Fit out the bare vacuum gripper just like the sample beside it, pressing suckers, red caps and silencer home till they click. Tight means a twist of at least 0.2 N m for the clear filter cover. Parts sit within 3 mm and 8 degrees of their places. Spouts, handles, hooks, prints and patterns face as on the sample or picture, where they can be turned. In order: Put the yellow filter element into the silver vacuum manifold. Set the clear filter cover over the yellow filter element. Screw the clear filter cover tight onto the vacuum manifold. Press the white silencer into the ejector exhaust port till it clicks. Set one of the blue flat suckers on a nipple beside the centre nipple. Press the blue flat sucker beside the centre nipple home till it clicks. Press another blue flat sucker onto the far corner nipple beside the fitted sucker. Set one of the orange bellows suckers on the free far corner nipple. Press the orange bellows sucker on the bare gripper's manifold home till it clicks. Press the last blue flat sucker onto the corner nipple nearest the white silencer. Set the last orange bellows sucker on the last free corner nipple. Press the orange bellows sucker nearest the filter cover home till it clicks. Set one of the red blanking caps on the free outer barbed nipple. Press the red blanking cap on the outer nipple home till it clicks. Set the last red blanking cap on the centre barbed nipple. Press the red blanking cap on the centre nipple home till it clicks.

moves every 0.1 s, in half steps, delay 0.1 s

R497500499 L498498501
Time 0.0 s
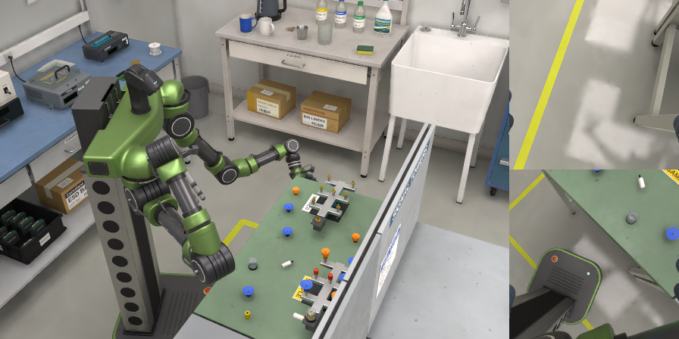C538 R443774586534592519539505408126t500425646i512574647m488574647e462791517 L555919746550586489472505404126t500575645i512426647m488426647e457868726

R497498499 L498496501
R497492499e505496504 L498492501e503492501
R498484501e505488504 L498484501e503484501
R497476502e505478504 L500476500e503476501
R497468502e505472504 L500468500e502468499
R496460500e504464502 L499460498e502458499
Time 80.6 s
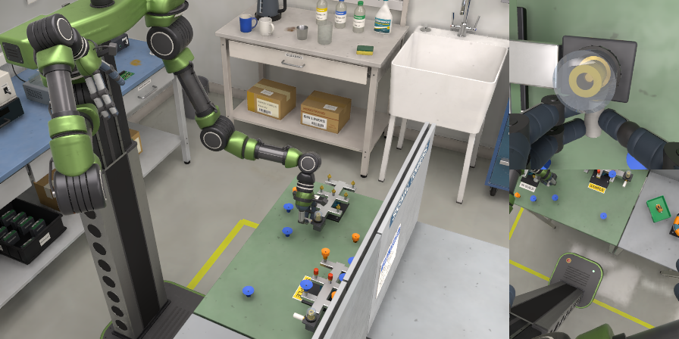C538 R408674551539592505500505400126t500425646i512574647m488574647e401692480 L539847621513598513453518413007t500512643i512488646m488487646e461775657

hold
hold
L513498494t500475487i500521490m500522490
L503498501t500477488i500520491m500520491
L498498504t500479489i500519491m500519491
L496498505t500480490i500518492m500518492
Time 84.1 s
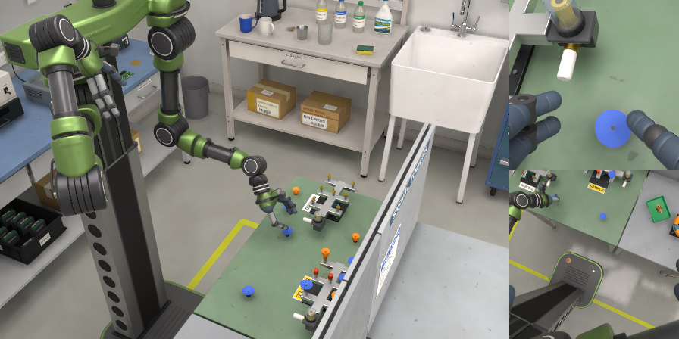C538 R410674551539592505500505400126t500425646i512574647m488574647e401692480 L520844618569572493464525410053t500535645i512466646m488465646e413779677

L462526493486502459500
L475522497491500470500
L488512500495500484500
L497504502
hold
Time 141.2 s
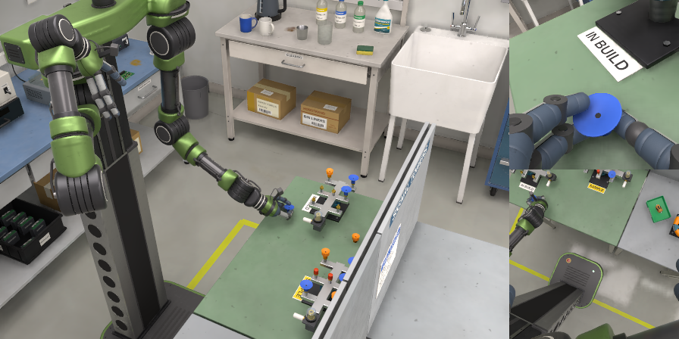C538 R409674551539592505500505400126t500425646i512574647m488574647e401692480 L523857649563557553548526416011t500519645i512488648m488494647e417780677

hold
hold
Li500513495
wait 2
L501480502502504499500
L506458501503512498500
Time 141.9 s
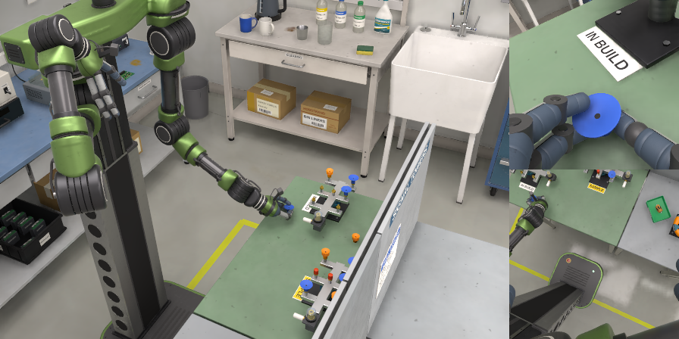C538 R409674551539592505500505400126t500425646i512574647m488574647e401692480 L523857648563557553547526416010t500519645i512488648m488494647e416780677

L517432497505524497500t500491497i500511495m500509496
L526420493507534496500t500493498i500510496m500508497
L537416488508542495500
L547420485509546492500t500492498
L555426482511548491500
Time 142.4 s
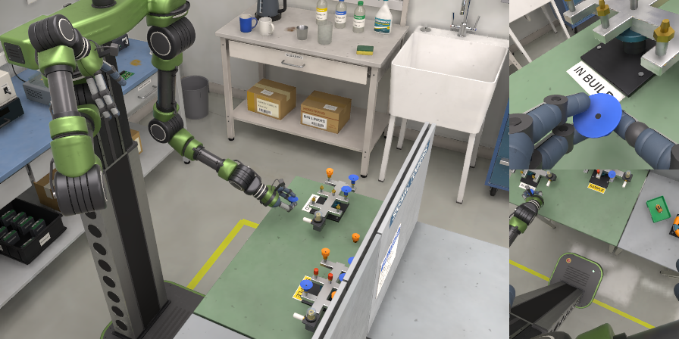C538 R409674551539592505500505400126t500425646i512574647m488574647e401692480 L528842646575553540528530409011t500520645i512488648m488495647e410779679

L558430480511548491500
L562434478511546491500
L562438475509544492500
L557454478507538493500
L549470481504530495500
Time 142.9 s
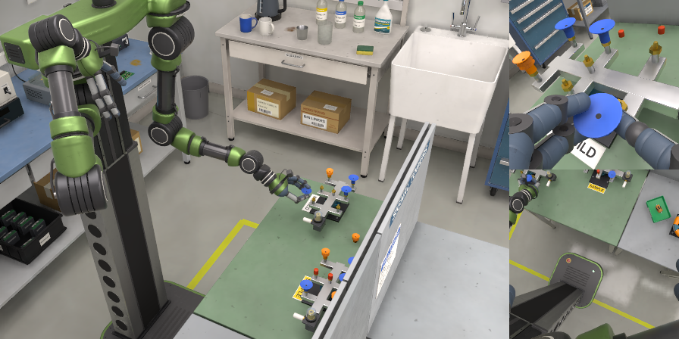C538 R410674551539592505500505400126t500425646i512574647m488574647e401692480 L541830641586547519501535406011t500520645i512488648m488495647e412780674

L533484489502518496500
L516494495
L504498500
hold
hold
L499506503502500499500
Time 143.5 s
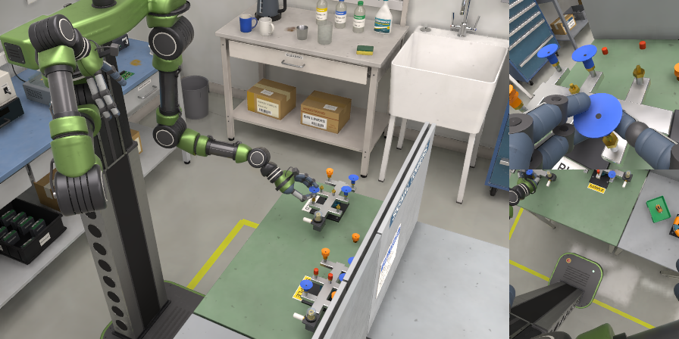C538 R409674551539592505500505400126t500425646i512574647m488574647e400692480 L545828639588545513495537407011t500520645i512488648m488495647e415780672

L498514504t500490497m500508496
L498518504
L497520502502500499500
L498520501
L498520501
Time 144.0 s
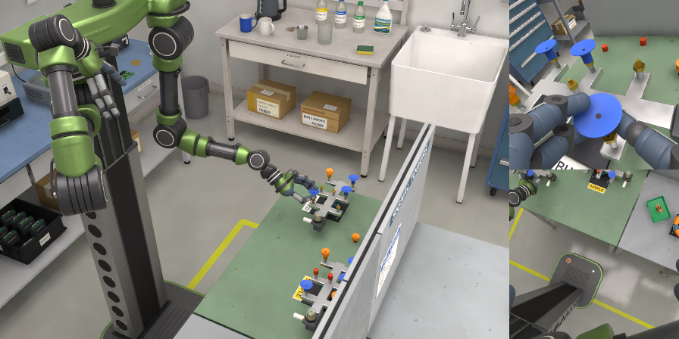C538 R410674551539592505500505400126t500425646i512574647m488574647e401692480 L545831640589544513495538408011t500520645i512488648m488495647e415780672

L499518503
L499516503
L499516503
L499520503m500509496
L499524503t500489497i500511496m500511495
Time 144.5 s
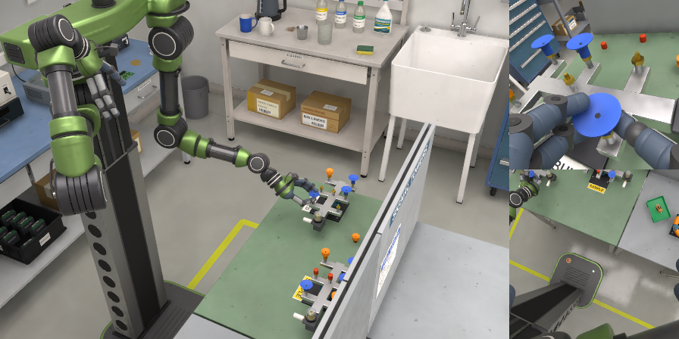C538 R409674551539592505500505400126t500425646i512574647m488574647e401692480 L545833639589543513495538408011t500519645i512488648m488495647e416780672

L498528504t500489496i500513495m500512494
L498530504t500489496i500515494m500513494
L498532504t500488496m500511495
L498534504
L499538506
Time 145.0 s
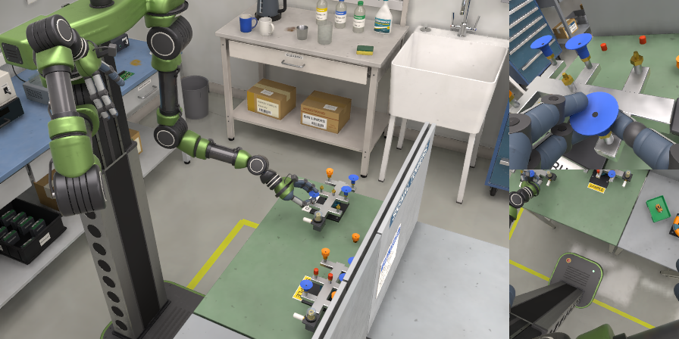C538 R408674551539592505500505400126t500425646i512574647m488574647e401692480 L545834639590541513496538408010t500517644i512486648m488493647e417780672

hold
hold
L497536507
hold
hold
L497518507
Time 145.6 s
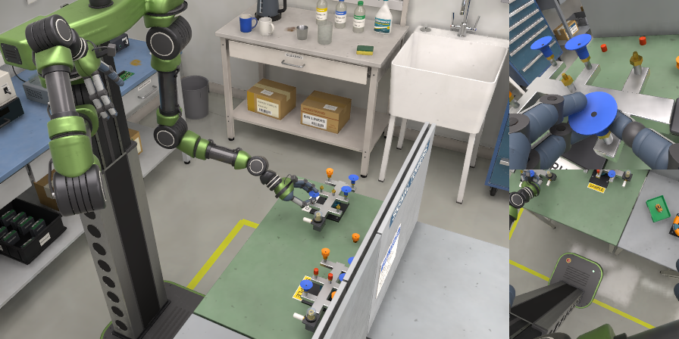C538 R408674551539592505500505400126t500425646i512574647m488574647e402692480 L545834639590541513496539408010t500517644i512485648m488493647e417780672

L497502507
L497496507
L499494506
Lt500490496i500514495
L498496504
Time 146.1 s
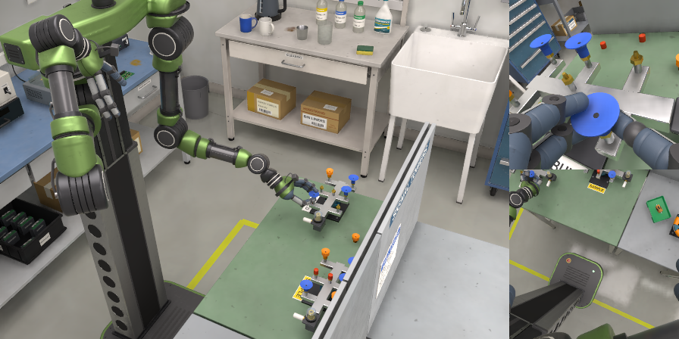C538 R410674551539592505500505400126t500425646i512574647m488574647e401692480 L545834639589544513495538408010t500518645i512487648m488494647e416780672

Li500512496m500509496
Lt500490497i500510496m500507497
Lt500488496m500508497
Li500511496
hold
L498496504m500509496
hold
L499496503
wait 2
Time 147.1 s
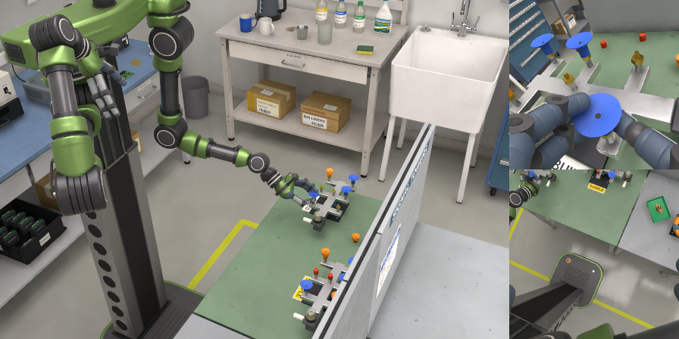C538 R410674551539592505500505400126t500425646i512574647m488574647e400692480 L545833639589544513495538408010t500519645i512488648m488495647e416780672

L499498503
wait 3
Lt500492498i500506498m500505498
Lt500499500i500501500m500501500
Lt500501500i500499500m500499500
Lt500502500i500497500m500497500
L499500503t500503500i500496500m500496500
Lt500506500i500491500m500490500
Lt500516500i500479499m500475499
Lt500517500i500479498m500472498
Lt500511500i500485499m500478499
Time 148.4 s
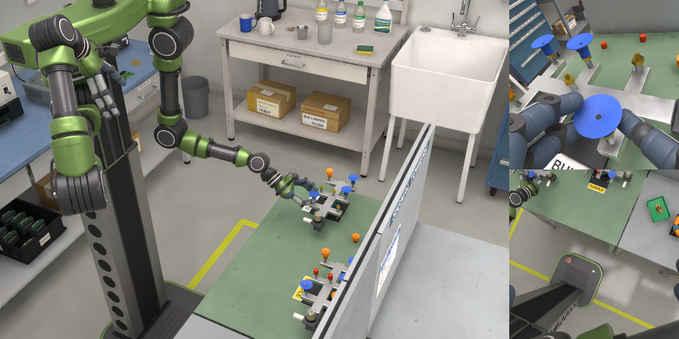C538 R410674551539592505500505400126t500425646i512574647m488574647e401692480 L545833640589544513495538408028t500527646i512480648m488485647e416780672

Lt500502500i500494499m500490500
Lt500497500m500498501
hold
L494492502
L487472501
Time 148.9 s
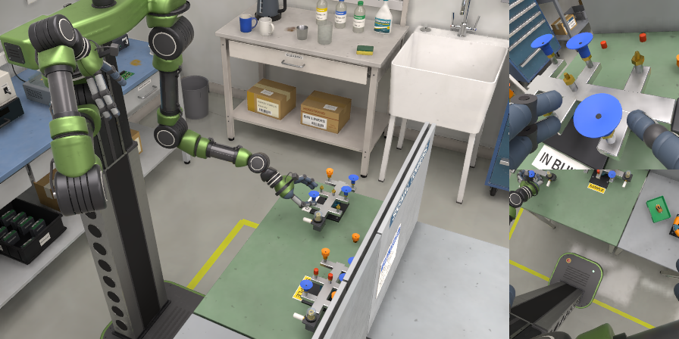C538 R409674551539592505500505400126t500425646i512574647m488574647e401692480 L545833640589544513495538408053t500535646i512466647m488466647e416780672

L481454500498500504500
L482448502492500514500
L486450504488502526500
L494460506485504536500
L500468507481504541500
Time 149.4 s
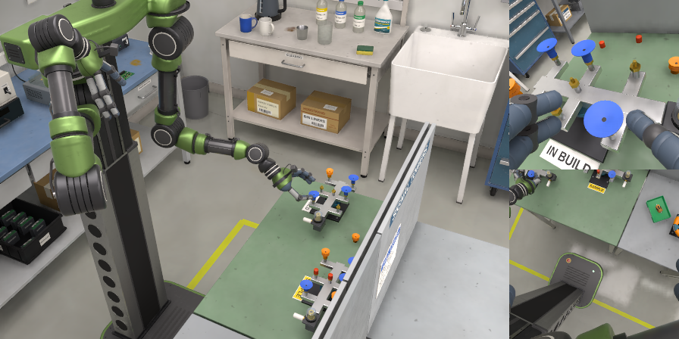C538 R409674551539592505500505400126t500425646i512574647m488574647e401692480 L542825639583555510490532406052t500535646i512466647m488466647e414780672

L505474508478504544500
L505478508478504544500
L506478510478504544500
L506476510478504544500
L506474510479502546500
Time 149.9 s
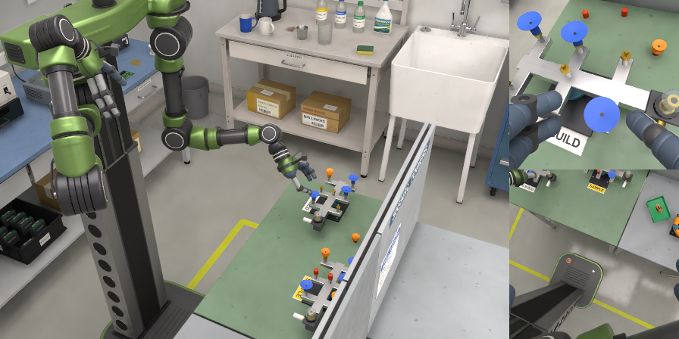C538 R410674551539592505500505400126t500425646i512574647m488574647e401692480 L542821640563578497480513403052t500535646i512466647m488466647e425781669

L505476508481502541500
L502482506487502527500
hold
hold
hold
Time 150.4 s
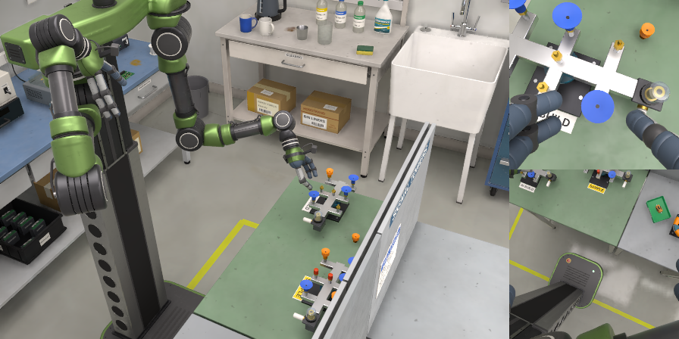C538 R410674551539592505500505400126t500425646i512574647m488574647e400692480 L543818641547587489478500403052t500535646i512466647m488466647e435781668

hold
hold
B504505494
B514514482
B526525467
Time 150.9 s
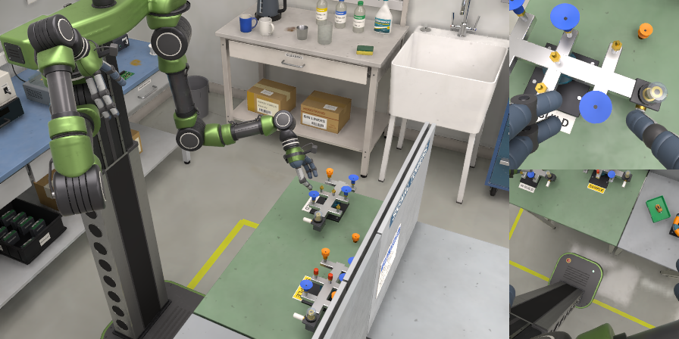C538 R409674551540592504498505400126t500425646i512574647m488574647e401692481 L545817638548587488476500403052t500535646i512466647m488466647e438781668

L510506505 B535533455
B541538448
B542540446
B539537449
B532531457
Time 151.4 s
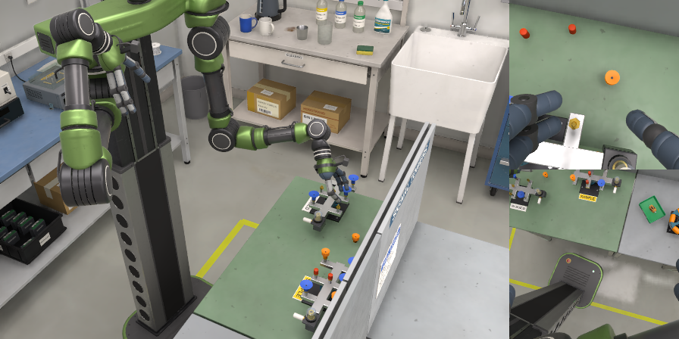C538 R426674555539592497481505402126t500425646i512574647m488574647e401692487 L574819616544588480459500409052t500535646i512466647m488466647e472781664

B523521470
B511510485
hold
hold
L497496502500500500500
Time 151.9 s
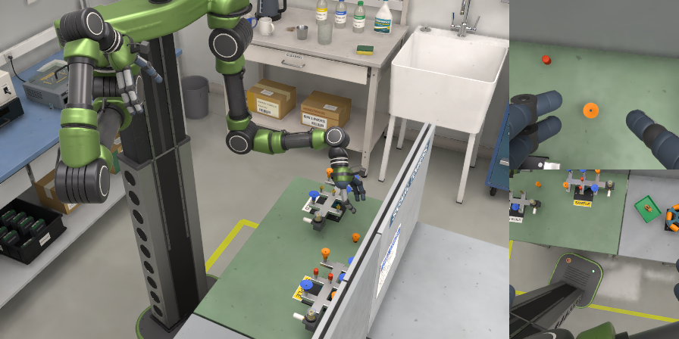C538 R427674554539592495475505403126t500425646i512574647m488574647e398691488 L579818608543587478454500411052t500535646i512466647m488466647e481781662

hold
hold
hold
hold
hold
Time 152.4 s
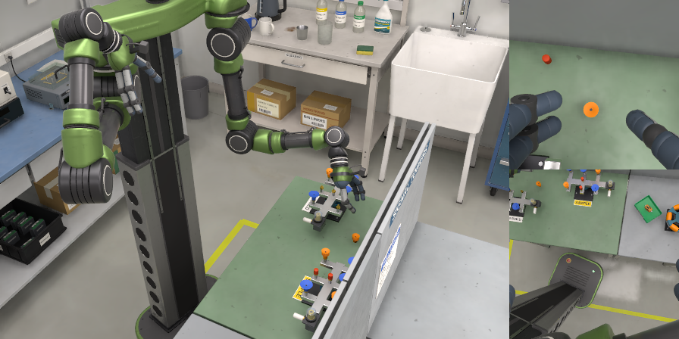C538 R428674554539592495475505403126t500425646i512574647m488574647e401692488 L580818608543588478454500411052t500535646i512466647m488466647e482781661

hold
hold
hold
hold
L502524503t500497500i500502500m500503500
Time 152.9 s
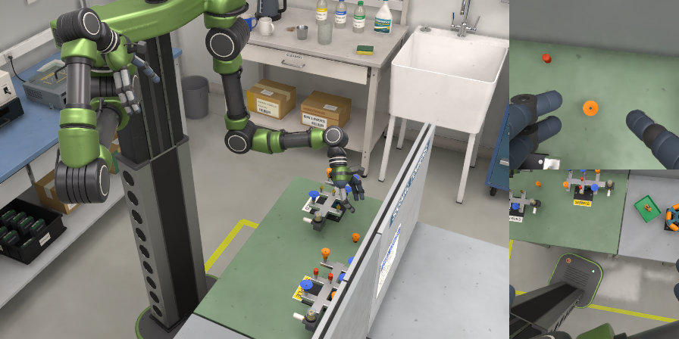C538 R427674554539592495475505403126t500425646i512574647m488574647e400692488 L579817608543587478454500411052t500535646i512466647m488466647e481781661

L500548504m500502500
L498580504t500494498i500505499m500505499
L498598504t500499500i500501500m500501500
L498606504t500495499i500504499m500505499
L499602503t500499501i500502501m500502501
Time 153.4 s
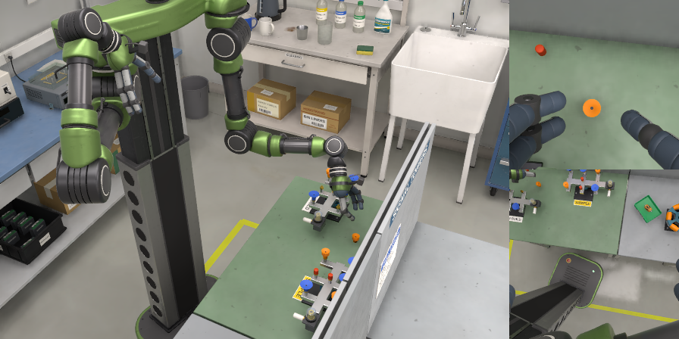C538 R427674554539592495475505403126t500425646i512574647m488574647e400692488 L579830608543588478454500411045t500531645i512469646m488469646e481781662

L503586501t500497500i500503500m500503500
L504570500t500501500i500501500m500500501
L503544501t500501500
Lm500499500
hold
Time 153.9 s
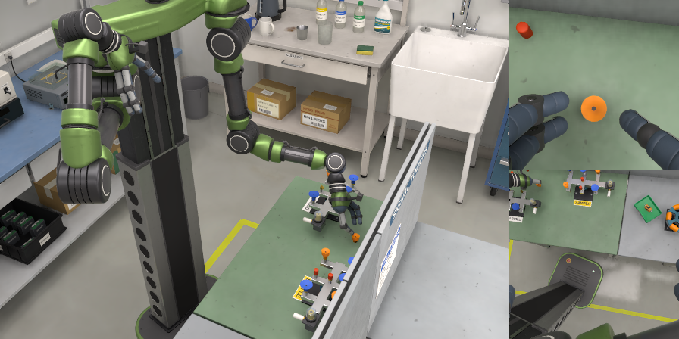C538 R427674554539592495475505403126t500425646i512574647m488574647e400692488 L579846608543588478454500411041t500530645i512472646m488471647e482781661

hold
hold
hold
L502512499
L504526495
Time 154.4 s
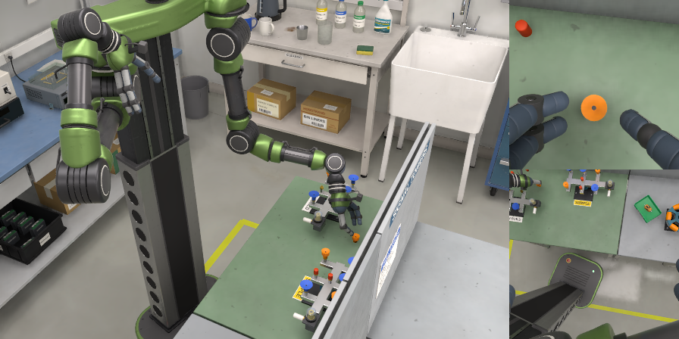C538 R427674554539592495475505403126t500425646i512574647m488574647e400692488 L579846608543588478454500411042t500530645i512471646m488471647e483781661

L506540494
L507546496
L505542497
L504534500
L504520500
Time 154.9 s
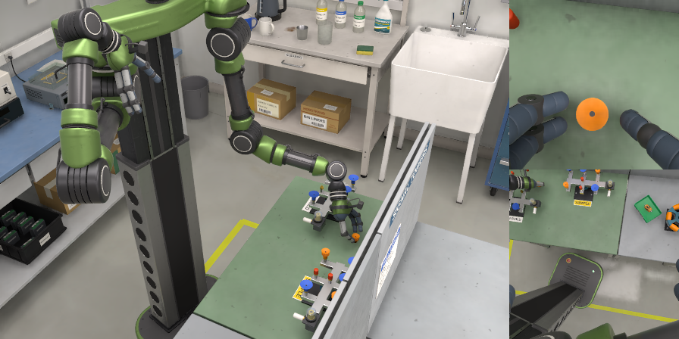C538 R427674554539592495475505403126t500425646i512574647m488574647e400692488 L581854606543588478454500411042t500530645i512471646m488471647e486780660

hold
hold
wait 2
Lt500496501i500504501m500505500
Lt500496501
Lt500495500i500504500m500505500
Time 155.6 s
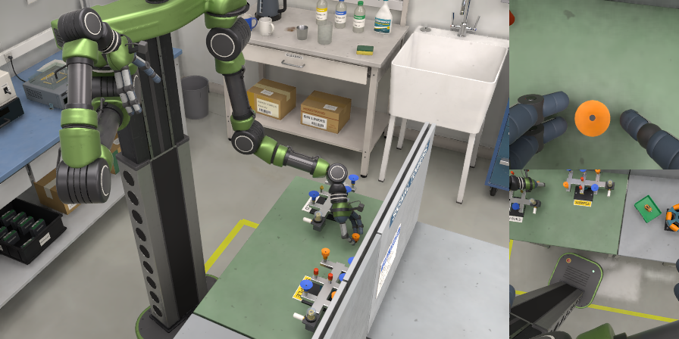C538 R427674554539592495475505403126t500425646i512574647m488574647e400692488 L581856606543588478454500411041t500529645i512472646m488471647e487780660

Lt500494500i500505500m500505500
Lt500494500i500506500m500505500
Lt500494500m500505500
Lt500494500i500505500m500505500
Lt500494500i500506500m500505500
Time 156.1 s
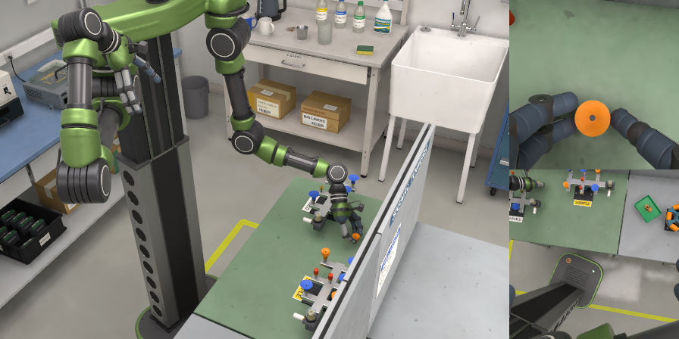C538 R427674554539592495475505403126t500425646i512574647m488574647e400692488 L581856606543588478454500411023t500520646i512480647m488480647e487780660

Lt500494500i500506500m500505500
Lt500498499i500501499m500501499
Lt500494497i500504498m500504498
L498500501t500490495i500507497m500507497
Lt500488495i500509497m500509497
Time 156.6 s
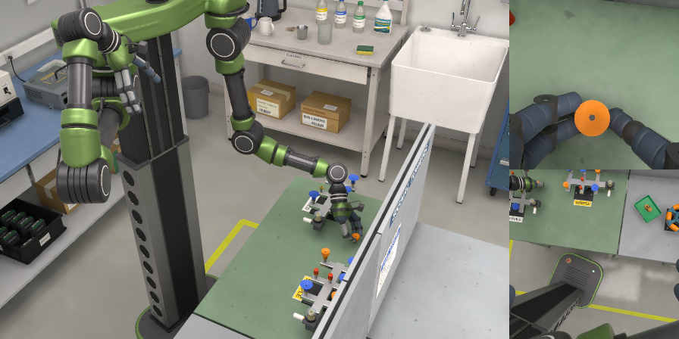C538 R427674554539592495475505403126t500425646i512574647m488574647e400692488 L581856606543588478454500411018t500517646i512482647m488482646e487780660

hold
Lt500492497i500508497m500508497
Lt500494498i500507498m500506498
hold
hold
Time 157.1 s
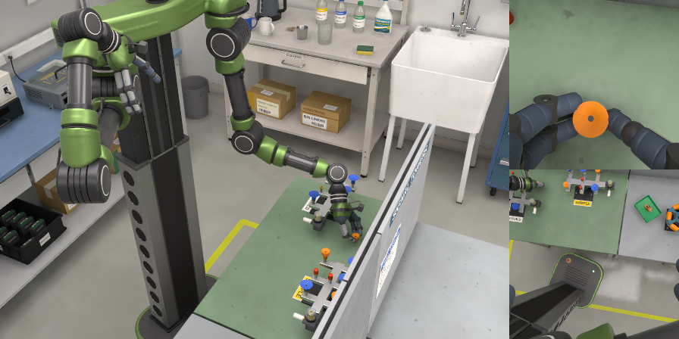C538 R427674554539592495475505403126t500425646i512574647m488574647e400692488 L581856606543588478454500411017t500516645i512482646m488482646e487780660

L499480503500498500500
L499460503501492502500
L496434505499482503500
L495418508500474504500
L490408514502466503500
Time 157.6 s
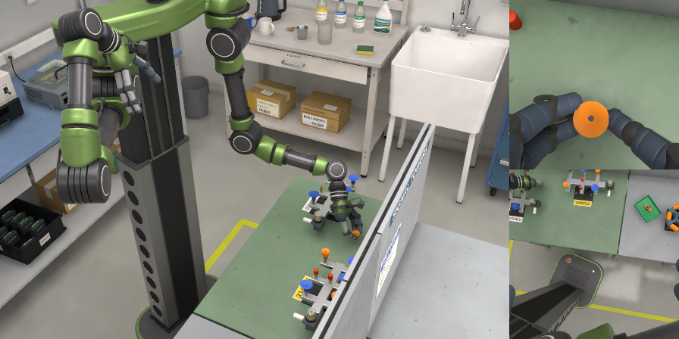C538 R427674554539592495475505403126t500425646i512574647m488574647e400692488 L581851606543588480457500410017t500516645i512482647m488482646e485781660

L486406518502460503500
L479412530502456503500
L475420539500456504500
L466434552503456505500
L460446561503456505500
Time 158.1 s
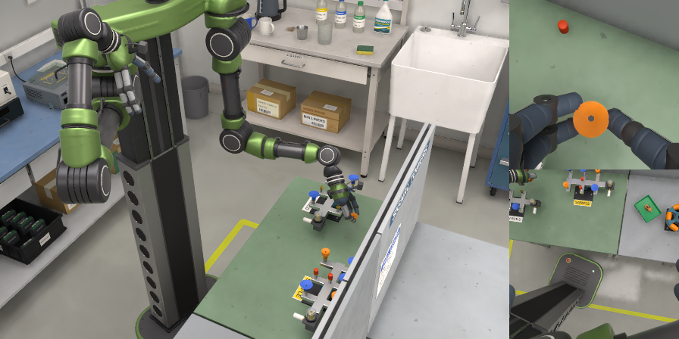C538 R427674554539592495475505403126t500425646i512574647m488574647e400692488 L577832612544590494486500401017t500516645i512482647m488482646e473781664

L456460565502460503500t500492498i500507498m500507498
L458472564502464503500t500494498m500506498
L462490557502472503500
L472502546501480502500
L481508531501488502500t500493498i500506498
